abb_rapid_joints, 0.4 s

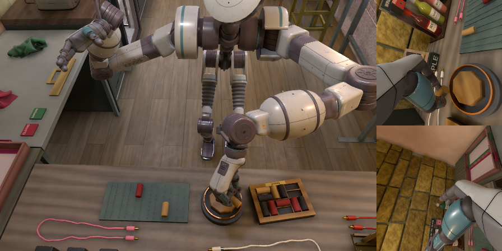R joints 40 63 54 143 53 -83 144, 526 -485 455, 91 37 15, 40 -86 -32, 119, tips 21 -14 152, 30 130 154, 6 130 155. L joints 138 31 -95 100 63 -73 28, 834 24 119, 21 38 -90, -79 61 8, 8, tips 21 -38 153, 24 -76 155, 9 -56 79. Torso joints 286. Base. Camera 1211 -49 981, -61 -9 -78, -10 99 -4
T_ROB_R: MoveAbsJ [39.9,63.3,54.2,143.4,53.4,-83.1,144.0], vmax, fine, tool0;
T_ROB_R: g_MoveTo 119.0;
T_ROB_R: Set_thumb [21.3,-13.6,151.9];
T_ROB_R: Set_index [29.9,129.6,153.6];
T_ROB_R: Set_middle [5.7,130.2,154.5];
T_ROB_L: MoveAbsJ [137.8,30.6,-95.2,100.4,63.1,-72.8,28.0], vmax, fine, tool0;
T_ROB_L: g_MoveTo 7.5;
T_ROB_L: Set_thumb [21.4,-38.0,153.5];
T_ROB_L: Set_index [23.6,-76.3,154.8];
T_ROB_L: Set_middle [8.7,-55.6,78.8];
Set_torso [286.0];
Set_base [0.0,0.0,0.0];

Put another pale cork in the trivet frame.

T_ROB_R: MoveAbsJ [39.8,63.1,54.1,143.4,53.2,-83.0,143.9], vmax, fine, tool0;
T_ROB_L: MoveAbsJ [138.4,33.0,-96.6,99.9,62.6,-83.1,38.9], vmax, fine, tool0;
T_ROB_L: g_MoveTo 0.0;
T_ROB_L: Set_thumb [22.4,-48.6,150.2];
T_ROB_L: Set_index [24.6,-66.3,151.9];
T_ROB_L: Set_middle [8.6,-55.6,78.7];
Set_torso [287.6];
Set_base [0.0,-0.1,0.0];
